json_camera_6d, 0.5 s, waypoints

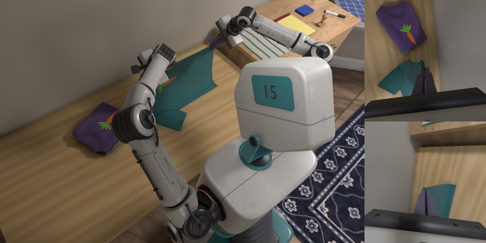R 142 -350 1268, -39 18 90, 50 86 5, 4. L -160 -162 1098, -39 18 90, -50 -86 -5, 4. Base. Camera 1027, 10 -57 -81
{"right": {"position": [0.142, -0.350, 1.268], "rotation": [0.770, -0.471, 0.431, 0.502, 0.864, 0.048], "gripper": 0.004}, "left": {"position": [-0.160, -0.162, 1.098], "rotation": [-0.769, 0.472, -0.430, -0.504, -0.863, -0.047], "gripper": 0.004}, "base": [0.000, 0.000, 0.000]}

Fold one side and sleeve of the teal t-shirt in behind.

{"right": {"position": [0.137, -0.389, 1.229], "rotation": [0.769, -0.472, 0.431, 0.449, 0.879, 0.160], "gripper": 0.000}, "left": {"position": [-0.165, -0.202, 1.059], "rotation": [-0.770, 0.470, -0.432, -0.447, -0.880, -0.161], "gripper": 0.006}, "base": [0.000, 0.000, 0.000]}
